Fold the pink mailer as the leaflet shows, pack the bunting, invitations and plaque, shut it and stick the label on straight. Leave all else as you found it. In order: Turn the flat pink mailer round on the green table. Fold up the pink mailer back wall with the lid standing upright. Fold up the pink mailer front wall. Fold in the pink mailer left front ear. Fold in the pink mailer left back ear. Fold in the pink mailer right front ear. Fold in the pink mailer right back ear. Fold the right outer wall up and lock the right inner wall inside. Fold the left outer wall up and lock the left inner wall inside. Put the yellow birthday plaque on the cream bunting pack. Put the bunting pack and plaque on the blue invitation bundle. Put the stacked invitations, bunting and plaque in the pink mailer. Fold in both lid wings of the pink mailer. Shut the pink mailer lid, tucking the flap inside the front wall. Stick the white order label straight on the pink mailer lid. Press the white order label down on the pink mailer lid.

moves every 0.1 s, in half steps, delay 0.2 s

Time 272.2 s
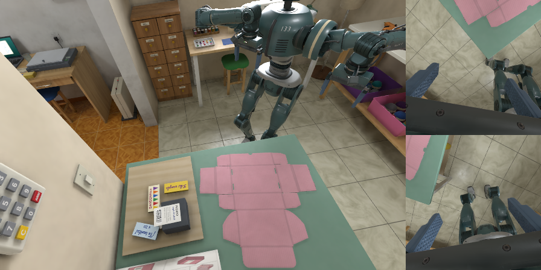C550 R545631467500600499429501570110e494596520 L625637399500600501428500570110e690595433

B494504500
hold
hold
hold
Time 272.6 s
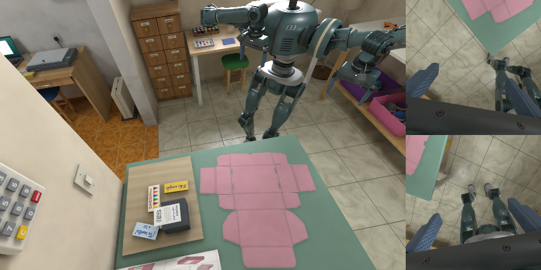C550 R550631468500600499429501570110e500596521 L630637401500600501428500570110e696595435

hold
hold
hold
hold
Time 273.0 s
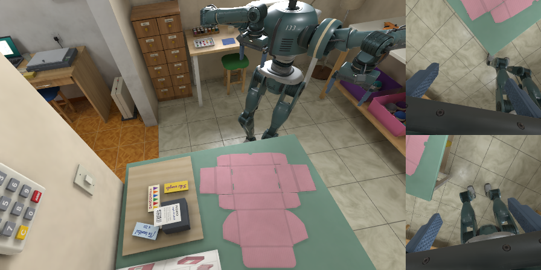C550 R550631468500600499429501570110e500596521 L630637401500600501428500570110e696595434

B501502504
B502507516
B503515532
B504523547
B505529558
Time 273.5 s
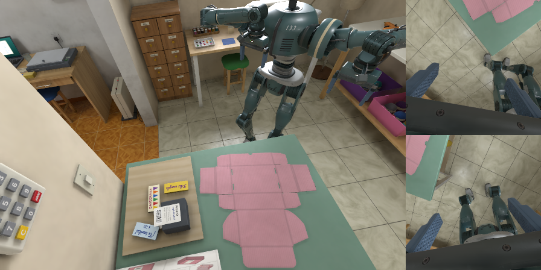C550 R552631465500600499427501568110e502596514 L634637400501600501426500568110e702595436

B506532567
B506534571
B506534570
B506532566
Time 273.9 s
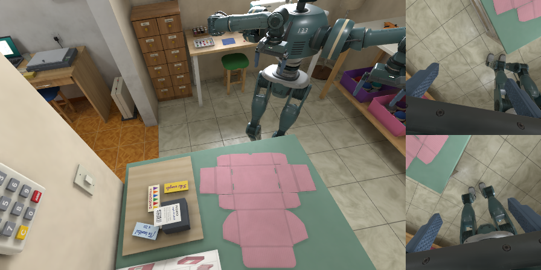C550 R569631448500600499418501557110e511596492 L661637396500600501417500556110e720595441

B505528558
B504522547
B503515532
B502507516
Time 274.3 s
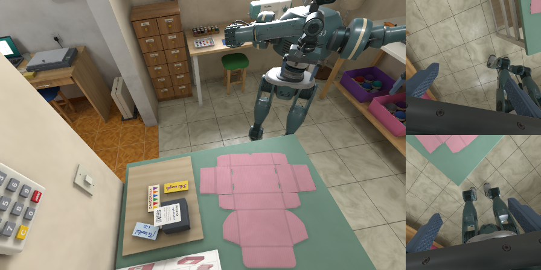C550 R598631430500600499408500538110e533596459 L698638398500600501407499538110e748595456

hold
hold
hold
hold
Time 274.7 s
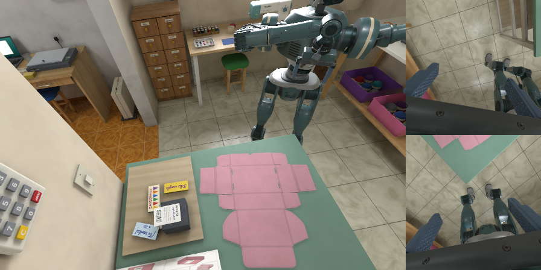C550 R604631427500600499406500534110e536596455 L705637400500600501406499533110e751595458

hold
hold
hold
hold
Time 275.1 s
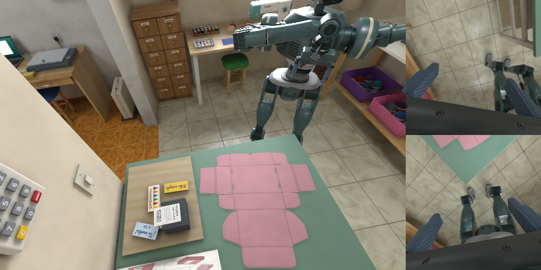C550 R603631427500600499406501534110e536596455 L704637400500600501406500534110e750595458

L501504498500500502500
L500508492499498506500
L500516484498494511500
L501526477499492515500
L501536469498490519500
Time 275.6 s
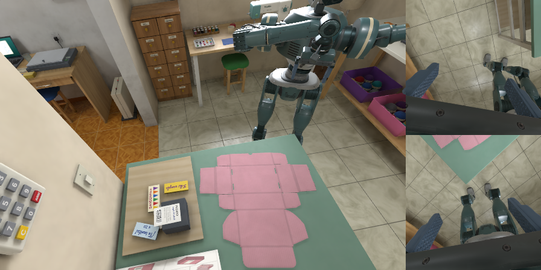C550 R603631427500600499406501534110e536596455 L704638399497600501406497533110e751596458

L497544462497488521500
L491554455498488525500e506558484
L483564448500488527500e502570473
L474574443500488527500e498574466
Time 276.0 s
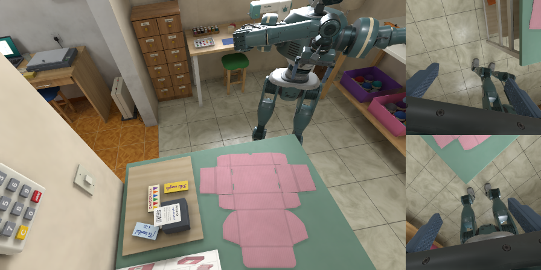C550 R603631427500600499406501534110e536596455 L704648391481598499405482524110e753607455

L463584439500488527500e489578464
L449588436500492525500e481576455
L433594436499494523500e471570447
L416594434499496521500e458568438
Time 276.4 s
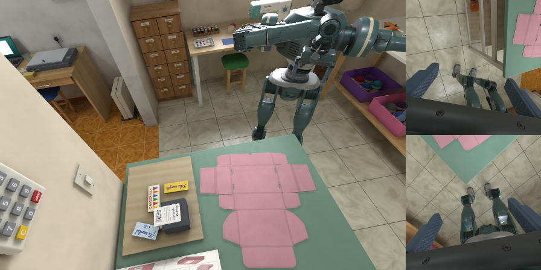C550 R603631427500600499406501534110e536596455 L697666379462593497408463516110e750623447

L402594437498498517500e449564436
L389592441497502511500e438554431
L380584447493506506500e429542427
L373576451490510502500e423530428
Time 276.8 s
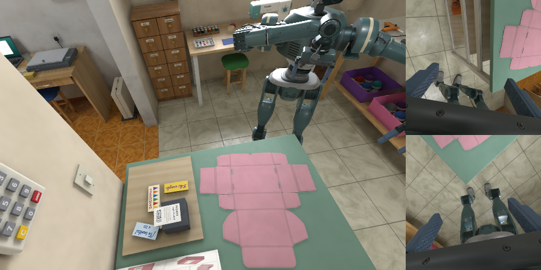C550 R603631427500600499406501534110e536596455 L677686366451587496413452515110e740637433

L369566454487514497500e415518428
L372554457484516492500e410506434
L379540460479516489500e407498438
L387530460476516487500e409484446
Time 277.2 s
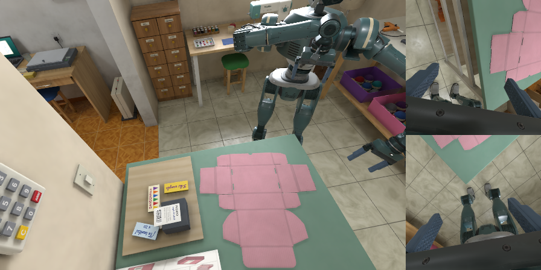C550 R603631427500600499406501534110e536596455 L650700356452588494415455528110e722641418

L397518459472518486500e412476453
L410506458470518485500e416468461
L420496460470518485500e420466468
L430486459470516485500e428464476
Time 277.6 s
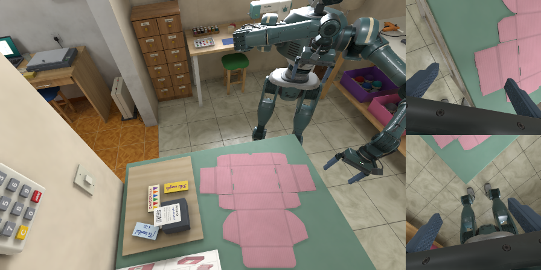C550 R603631427500600499406501534110e536596455 L628705348459590484416470546110e702637408

L442480463472516486500e433466479
L453478466474514488500e445468487
L462478470477512489500e457470494
L469478475480510493500e463480493
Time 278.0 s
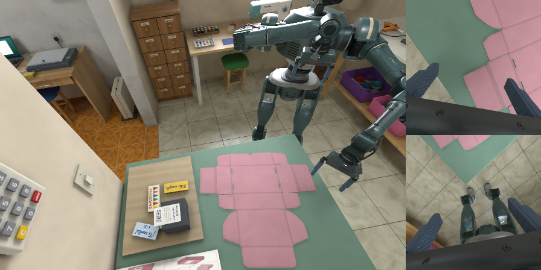C550 R603631427500600499406501534110e536596455 L616702341465589472420487559110e691632404

L479484482486506495500e474482496
L489490488493504496500e483490498
L495494495
L498500500498500500500
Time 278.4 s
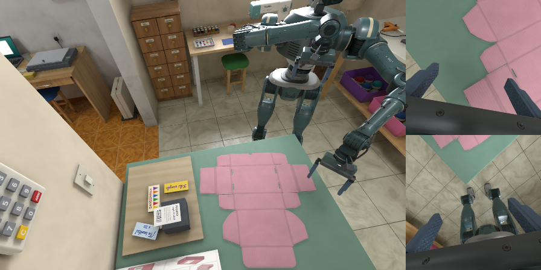C550 R603631427500600499406501534110e536596455 L610699336468587463424499564110e683627403

L500500500
hold
R500502498500500500460 L502502500500500500460
R487528481494500499460e486496510 L500512500502500500460
